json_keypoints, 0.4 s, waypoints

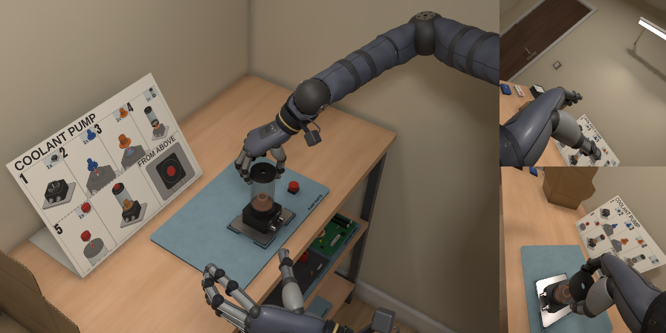R 597 -200 1012, -1 0 -100, 94 35 0, 49, tips 15 11 124, 24 75 125, 6 75 125, -10 42 56, -22 42 51. L 532 206 1227, 60 -79 11, -77 -61 -19, 96, tips 15 12 123, 21 -106 124, 4 -106 125, -13 -107 122, -28 -104 102. Camera 426 673 1860, 16 -72 -68, -97 -23 0
{"right": {"points": [598.1, -200.4, 1132.2, 565.3, -212.1, 1012.4, 629.5, -187.8, 1012.1], "thumb": [14.5, 11.0, 124.4], "index": [24.0, 74.5, 125.5], "middle": [6.0, 74.7, 125.3], "ring": [-10.5, 42.1, 56.0], "little": [-21.9, 41.6, 51.0]}, "left": {"points": [460.4, 300.7, 1213.1, 487.8, 170.3, 1215.6, 576.9, 241.0, 1238.2], "thumb": [15.0, 12.0, 123.1], "index": [21.1, -105.6, 124.2], "middle": [4.0, -106.2, 125.3], "ring": [-12.6, -106.9, 121.5], "little": [-28.1, -104.4, 102.2]}}

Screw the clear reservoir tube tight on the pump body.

{"right": {"points": [597.1, -200.2, 1132.0, 572.4, -189.0, 1012.0, 621.1, -212.1, 1012.0], "thumb": [17.5, 33.9, 121.3], "index": [22.8, 62.5, 123.2], "middle": [5.8, 61.3, 121.4], "ring": [-9.8, 41.3, 56.9], "little": [-20.7, 39.8, 52.5]}, "left": {"points": [459.6, 301.1, 1213.5, 487.1, 170.7, 1216.0, 576.2, 241.4, 1238.5]}}
